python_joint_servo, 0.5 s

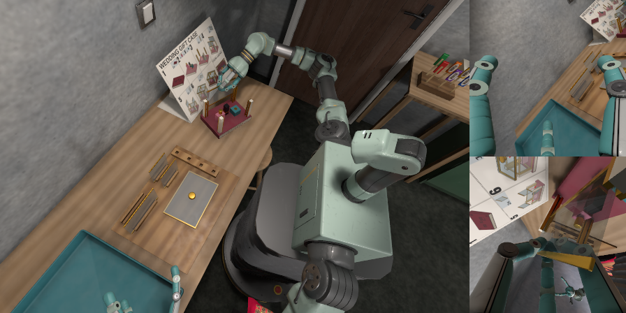R joints 50 85 -46 89 -74 76 6, 482 -456 173, 46 60 -65, -82 57 -5, 0, tips 0 -10 146, 5 4 145, -6 3 146. L joints 19 46 32 119 -103 87 -142, 458 336 322, 68 -73 -7, -73 -68 -10, 142, tips 0 82 147, 71 -41 147, -71 -41 147. Torso joints 282. Camera 332 302 928, 1 -50 -86, -96 -24 13
right.servo_j([0.873, 1.491, -0.797, 1.555, -1.292, 1.321, 0.112])
right.gripper.move(0.000)
right.move_thumb(0.000, -0.010, 0.146)
right.move_index(0.005, 0.004, 0.145)
right.move_middle(-0.006, 0.003, 0.146)
left.servo_j([0.332, 0.802, 0.558, 2.070, -1.793, 1.522, -2.482])
left.gripper.move(0.142)
left.move_thumb(0.000, 0.082, 0.147)
left.move_index(0.071, -0.041, 0.147)
left.move_middle(-0.071, -0.041, 0.147)
torso.move(0.282)

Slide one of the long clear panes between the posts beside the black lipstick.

right.servo_j([0.764, 1.485, -0.841, 1.546, -1.197, 1.182, 0.042])
right.gripper.move(0.007)
right.move_thumb(0.002, 0.007, 0.136)
right.move_index(-0.011, -0.006, 0.133)
right.move_middle(0.007, -0.012, 0.134)
